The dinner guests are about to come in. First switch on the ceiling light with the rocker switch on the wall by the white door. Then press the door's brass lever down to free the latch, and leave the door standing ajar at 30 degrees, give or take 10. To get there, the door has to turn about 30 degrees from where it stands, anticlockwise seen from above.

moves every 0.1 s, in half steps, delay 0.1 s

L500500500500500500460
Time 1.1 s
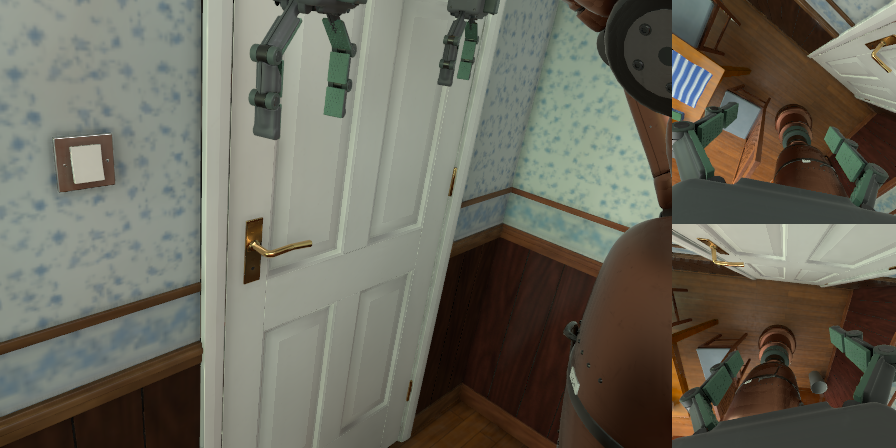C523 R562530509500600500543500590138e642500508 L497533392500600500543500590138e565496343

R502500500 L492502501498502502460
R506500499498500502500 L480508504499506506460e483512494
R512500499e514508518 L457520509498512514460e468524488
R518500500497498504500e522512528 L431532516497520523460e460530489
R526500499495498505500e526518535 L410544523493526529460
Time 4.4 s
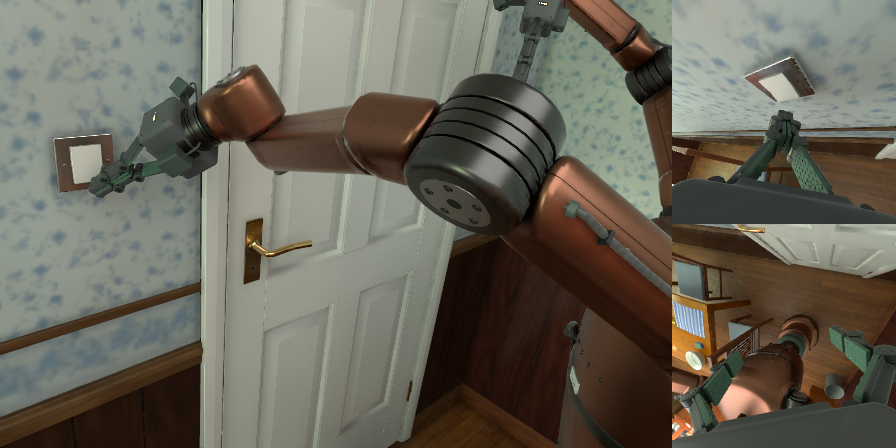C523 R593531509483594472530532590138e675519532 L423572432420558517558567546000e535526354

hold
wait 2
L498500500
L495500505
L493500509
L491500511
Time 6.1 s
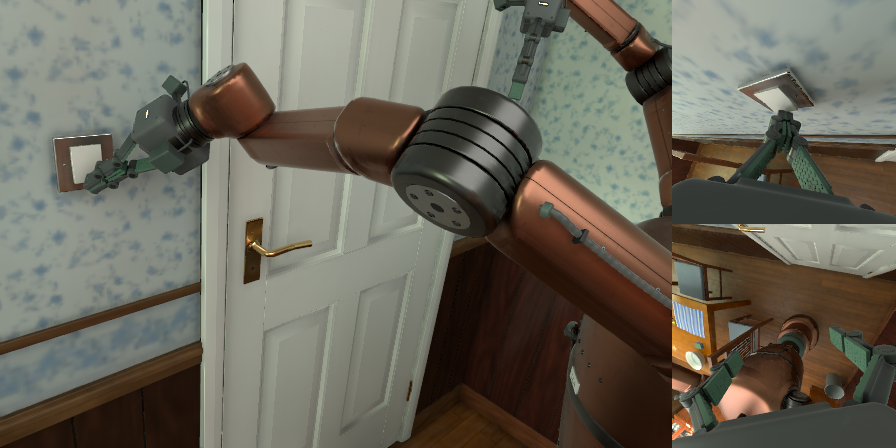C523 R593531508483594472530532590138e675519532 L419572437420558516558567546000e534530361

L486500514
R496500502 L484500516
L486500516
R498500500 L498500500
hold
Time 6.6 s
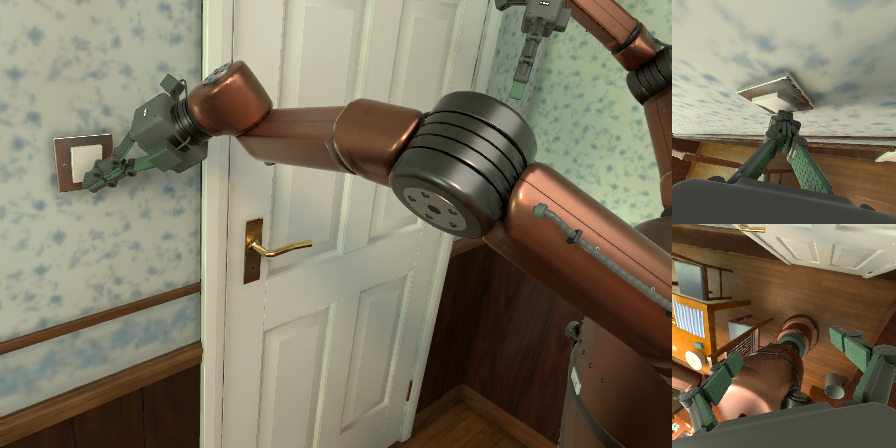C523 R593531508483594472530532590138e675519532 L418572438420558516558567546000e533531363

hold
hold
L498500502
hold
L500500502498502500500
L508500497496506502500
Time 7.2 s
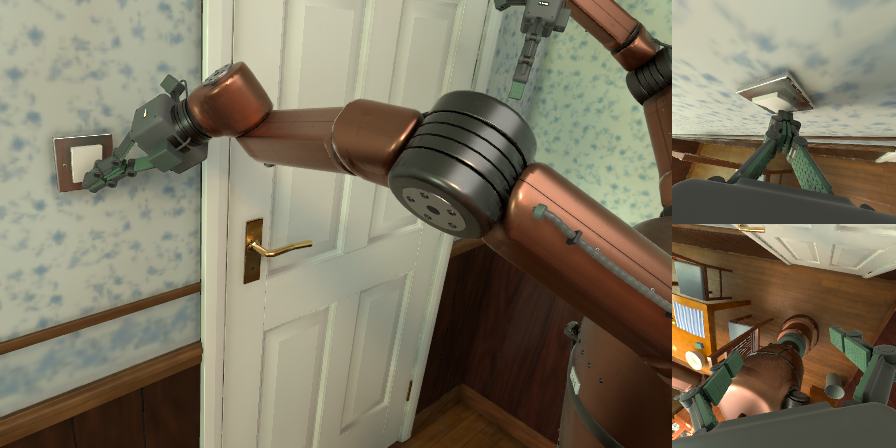C523 R593531508483594472530532590138e675519532 L418572438420558516558567546000e533531362

L521504491490510503540
L545508486484518504540
L569514488476522505540
L595522500475526507540e521460443
R502500500 L611534517473528507540e523462455
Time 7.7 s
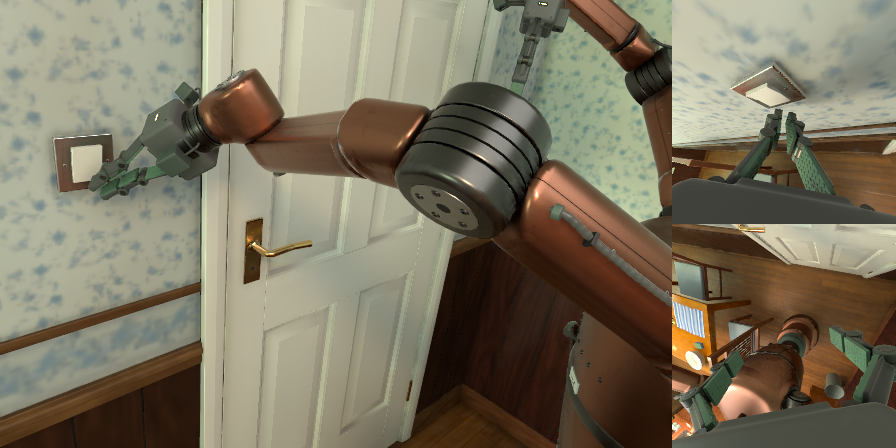C523 R593531508483594472530532590138e675519532 L424573436420558518560572535014e535527355

L617542534475528507533e511482462
L618544544477526507500e503496475
L615546552481524506500
L614546557483522506500
L610546563485520506500
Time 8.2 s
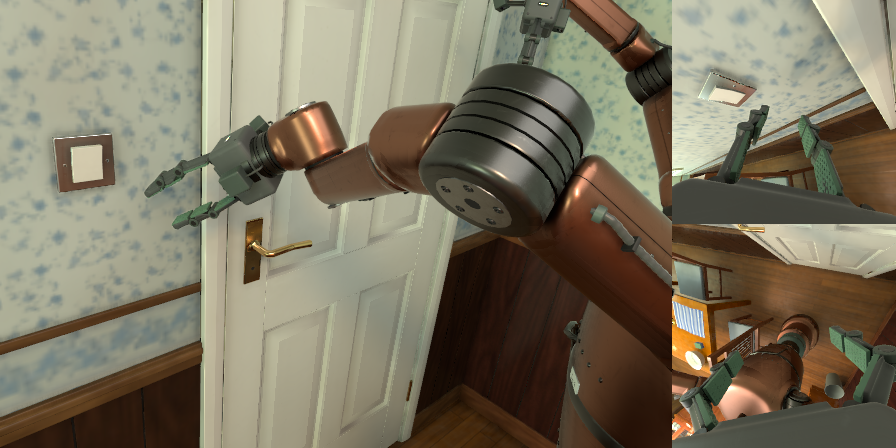C523 R593531509483594472530532590138e675519532 L448581443421556524560580510056e537523348

L609546567485518508500e505492538
L607548567487518508500e506494548
L605548568487518508500e507496556
L603550570487518508500e506502562
R500498498 L602548574489518509500e507504572
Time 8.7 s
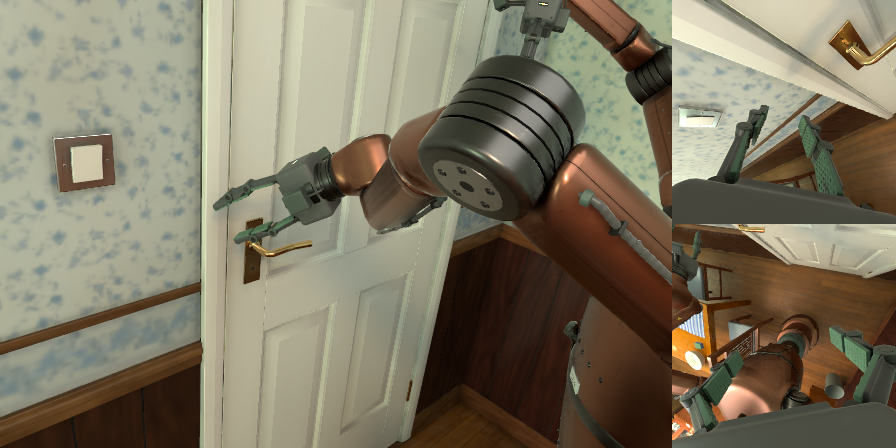C523 R593531509483594472530532590138e675519532 L471591456421555528555583493056e538523355

L600550576489518509500
L596550579489518511500
L594552579489518511500
L591554582490518513500e516522597
L587556586488520516500e521526602
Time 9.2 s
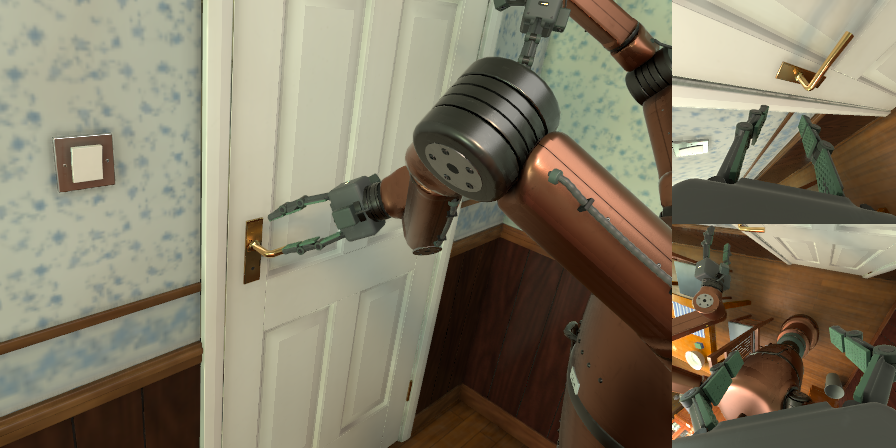C523 R593531508483594472530532590138e675519532 L491602473421551534547586479056e539525372

L579554587488520518500e525530602
L563554585489522522500e522540596
L543550575489522524500e520542582
L519538554491518521500
L504522534494514515500
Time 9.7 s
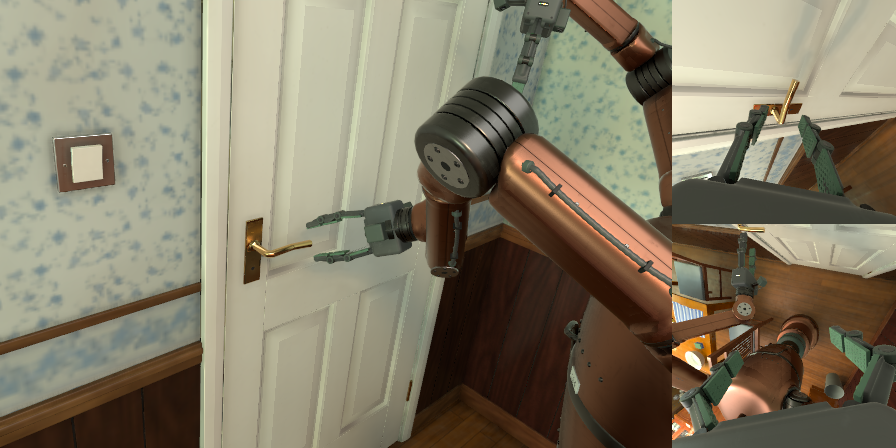C523 R593531509483594472530532590138e675519532 L507613491420543541530589466056e544532393

L496508515
hold
hold
hold
L483510512
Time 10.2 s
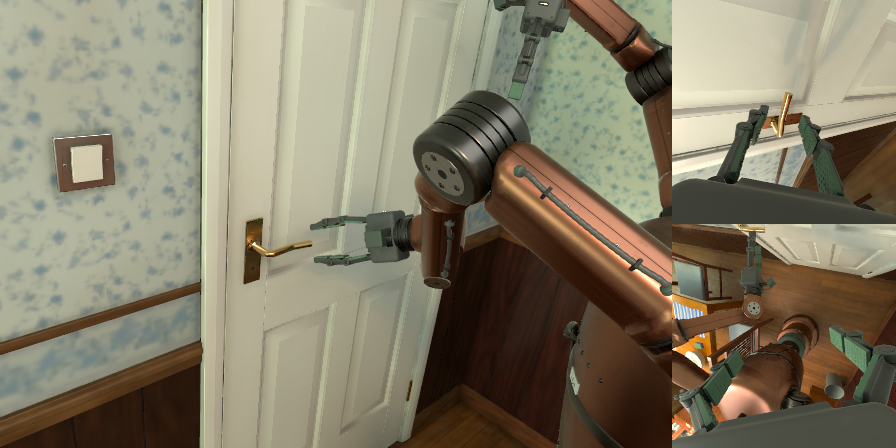C523 R593531508483594472530532590138e675519532 L507616495420539545522590462056e545535397

L467520524
L446532539
L435536546500500500476e491552525
L439534542e493550525
L448526533e497540523
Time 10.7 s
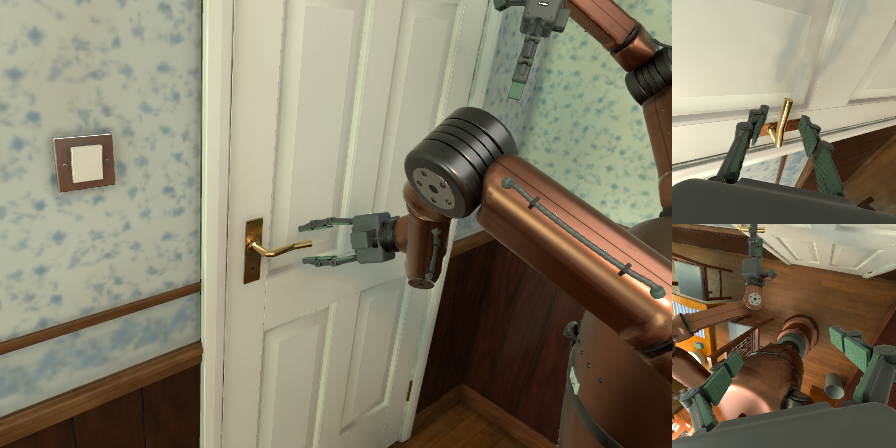C523 R593531508483594472530532590138e675519532 L500621501420540545523589461054e543541400

L468516518
hold
hold
L500498500500500502468
hold
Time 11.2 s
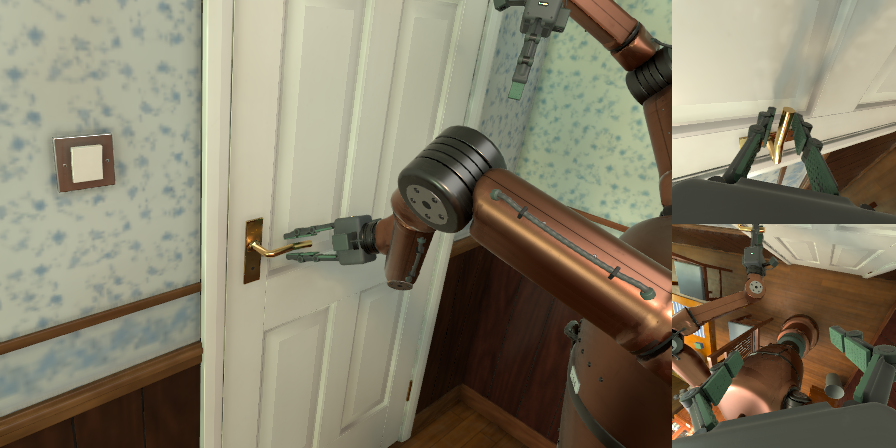C523 R593531508483594472530532590138e675519532 L493625505420540545523589461032e543547403

hold
hold
hold
hold
hold
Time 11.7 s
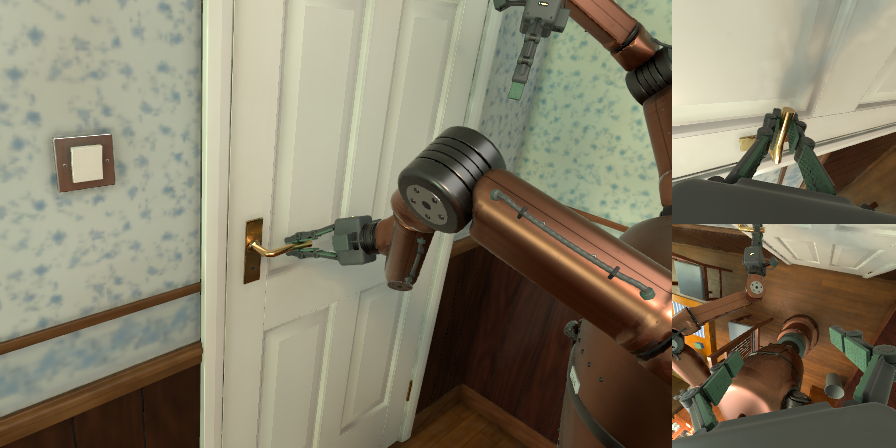C523 R593531508483594472530532590138e675519532 L493625505420539545522590461014e543547403

hold
L502498500
L502506498495500505500
L500516498489500511500
L498530496478500521500e512528529
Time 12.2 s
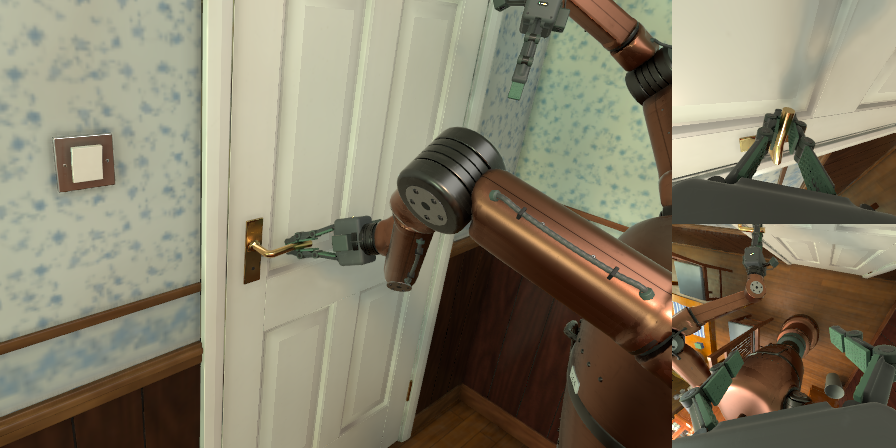C523 R593531508483594472530532590138e675519532 L492625505419538545521590462013e543547403

L495540495471500528500e506550532
L493546491468500532500e499566524
L490548487468498532500e497574525
L488548485468498534500e494580517
L486548484468500532500e491580511
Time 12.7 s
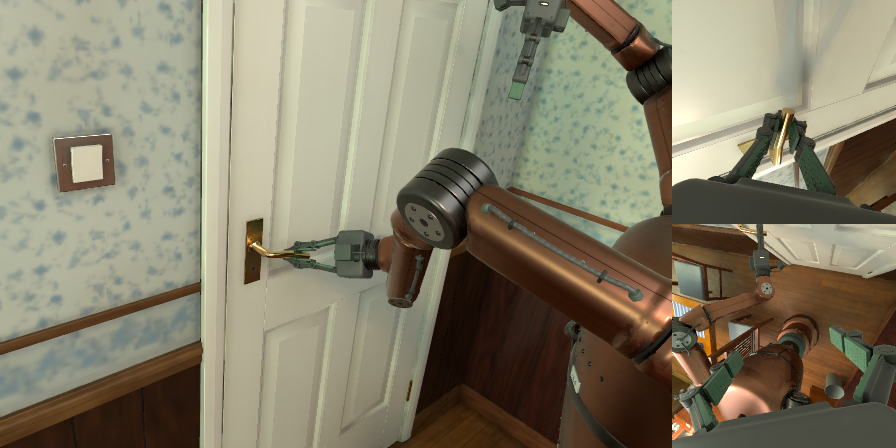C523 R593531508483594472530532590138e675519532 L491631504412529539503583444011e544556409

L484546482471500530500e495570511
L483542480475498525500
L487534479480498519500
L495528478485496512500
L507522475491494505500
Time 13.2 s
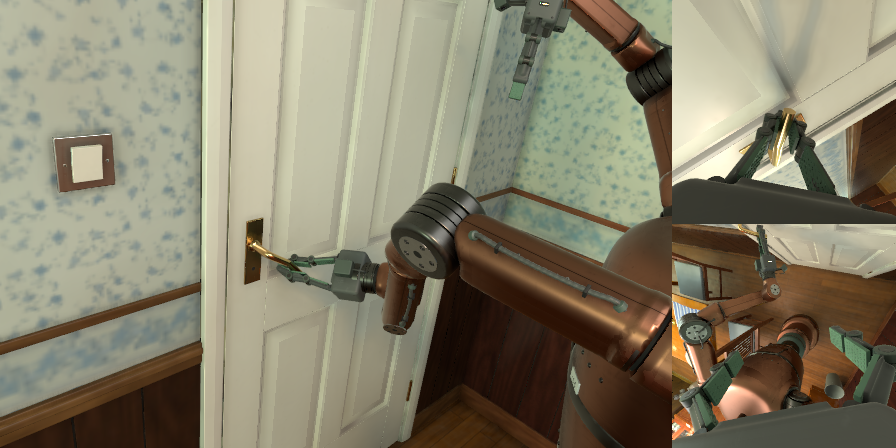C523 R593531508483594472530532590138e675519532 L488637501407515534485567428011e544568412

L522518467498492500500
L539514459501490496500
L554510451507486491500
L574502449514484484500e497482494
L590492447523482477500e495476491
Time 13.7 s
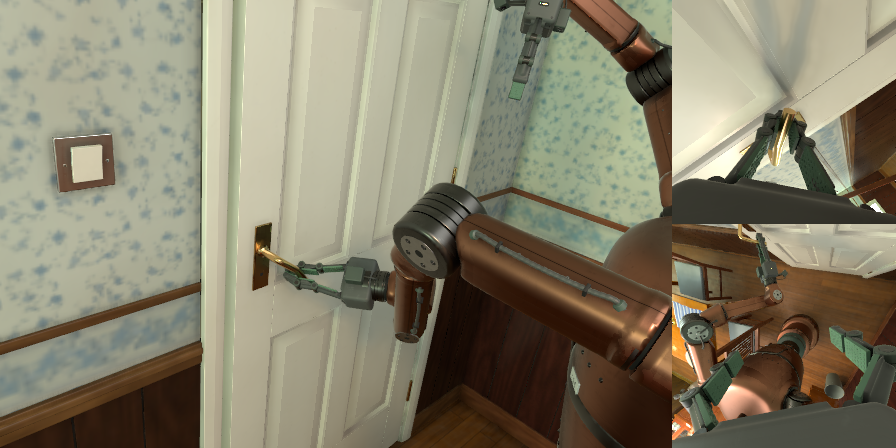C523 R593531508483594472530532590138e675519532 L494638495405513528487565425011e545568413

L604484445529480474500e492476487
L614480446531478474500e492482487
L620476447531478476500e497484492
L623474449530478478500e520466514
Re500500500 L625476450528478480500e544442531
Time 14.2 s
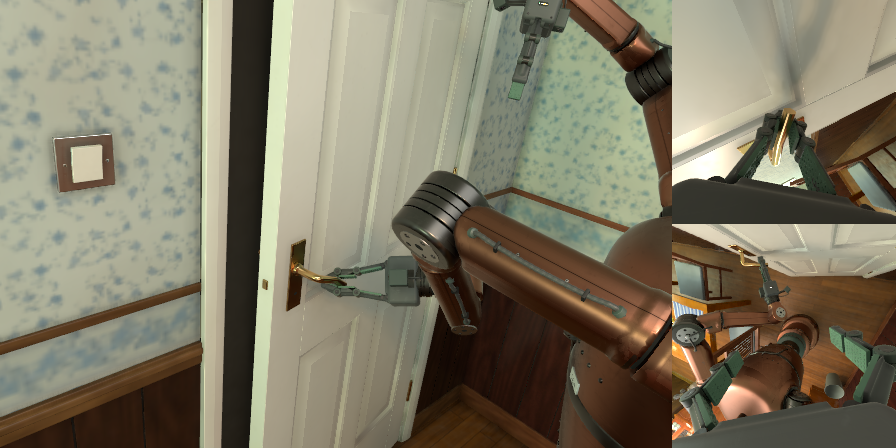C523 R593531508483594472530532590138e675519532 L515634484405525517509579439011e544563411

L627478452524478485500e568422546
L628480456521480487500e591412555
L626482460517480490500e604416558
L621484465513482492500e612422555
L613486472511482495500e613430549
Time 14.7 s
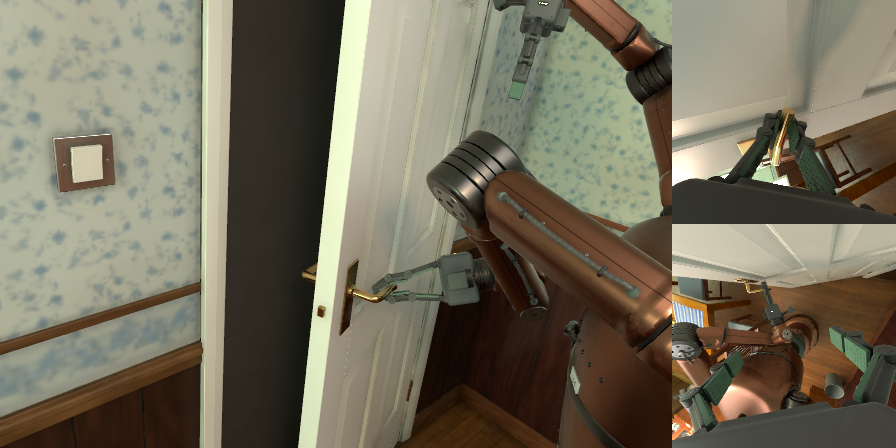C523 R593531508483595472530532590138e675519532 L541629473406533507528587459011e557548419

L600488478509484495500e614438542
L589490483508486497500e613442534
L571492491506490497500e602450526
L556492495504494498500e589460519
L538494501502496498500e568466510
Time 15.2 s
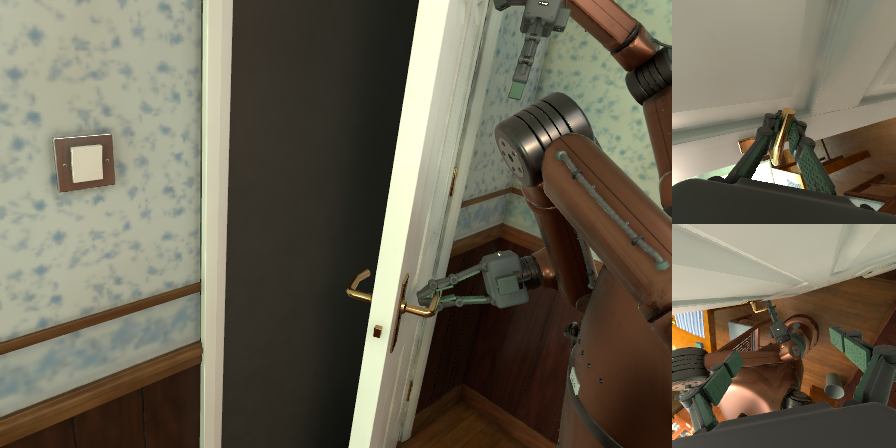C523 R593531508483594472530532590138e675519532 L561627467407537498536589471011e579535427

L525494503502498498500e551476506
L515496506
hold
L505498507498502500500
hold
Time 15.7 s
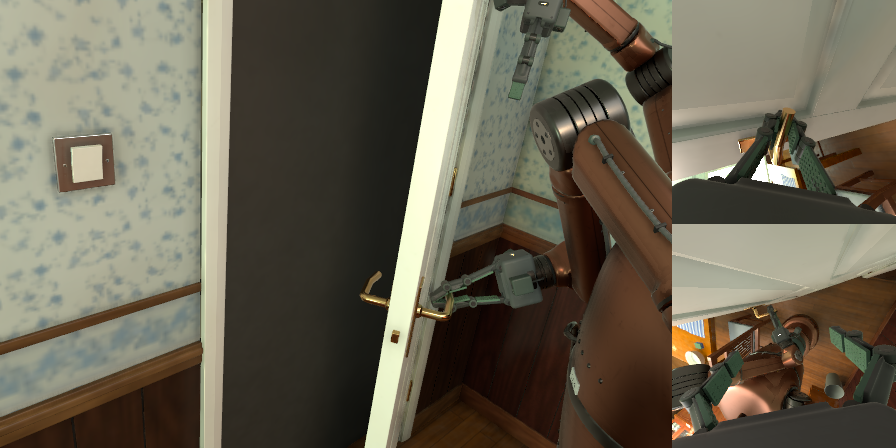C523 R593531508483595472530532590138e675519532 L565626466407538496537589474011e588531428

hold
L507498509498502500540
L509496509498502500540
L519496508498502500540
L527496503498500500540
L545492505498500500540
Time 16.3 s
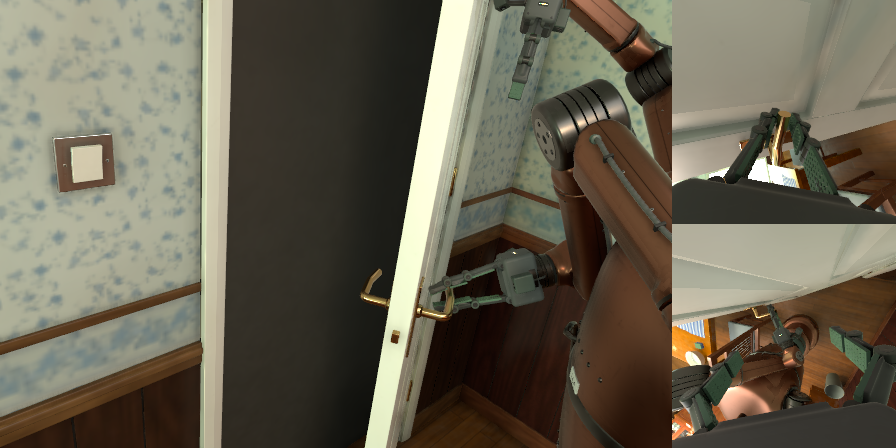C523 R593531509483594472530532590138e675519532 L567625467407537497537589473030e589531428

L563490508500500500540
L578486513500500500540
L582486514500500500534
L568488512e554498512
L549492506e551494508
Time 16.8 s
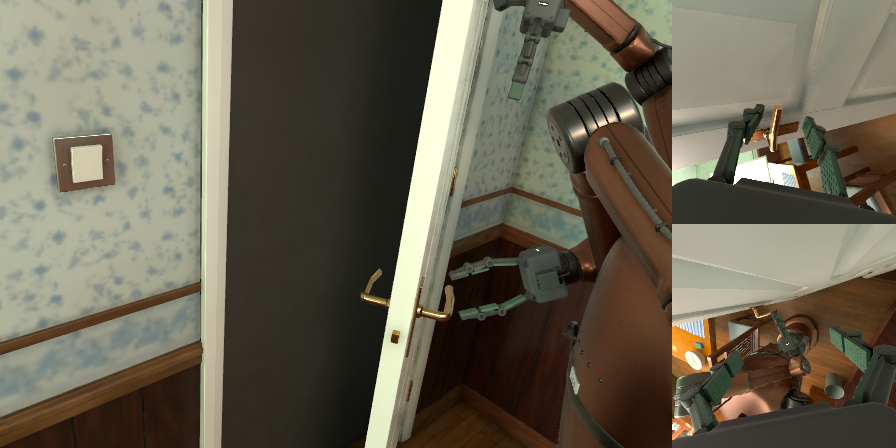C523 R593531509483594472530532590138e675519532 L580623469407538497537589473074e597532431

L529496503e537492504
hold
hold
hold
hold
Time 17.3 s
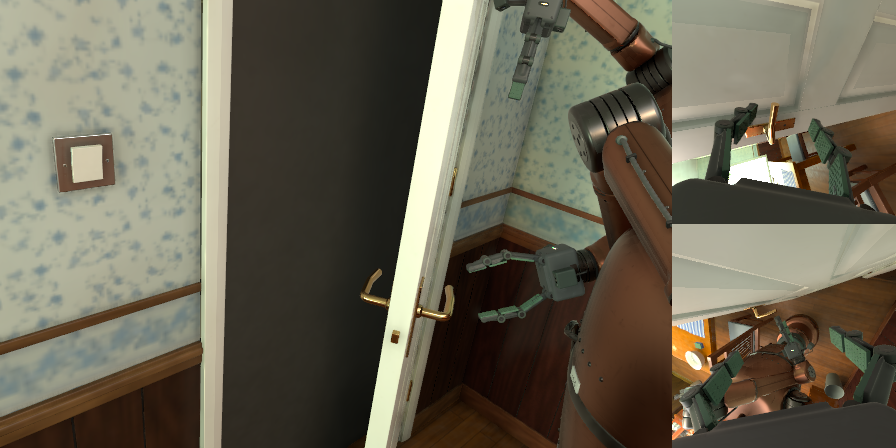C523 R593531508483594472530532590138e675519532 L586622470407537497537589473090e603531432

hold
hold
hold
hold
hold
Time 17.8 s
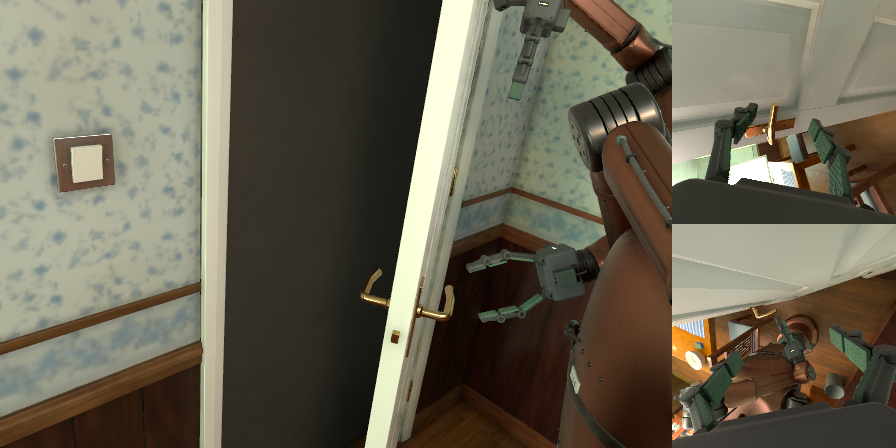C523 R593531508483594472530532590138e675519532 L586622470407537497537589473090e603531432

hold
hold
hold
hold
hold
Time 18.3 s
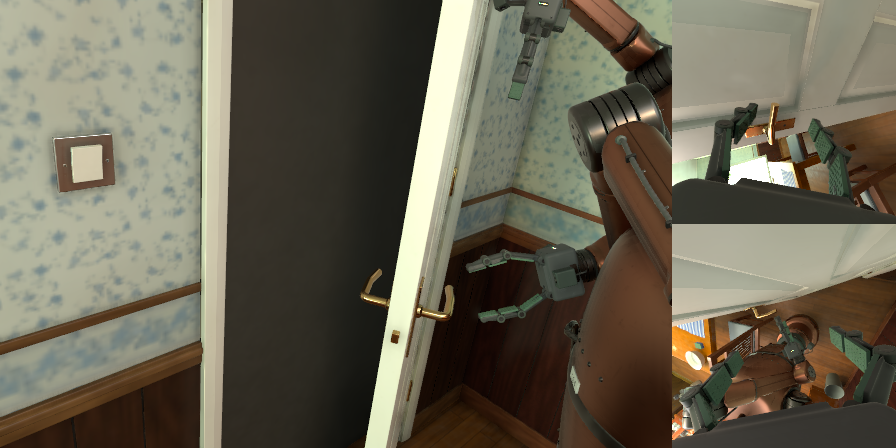C523 R593531508483594472530532590138e675519532 L586622470407537497537589473090e603531432

done
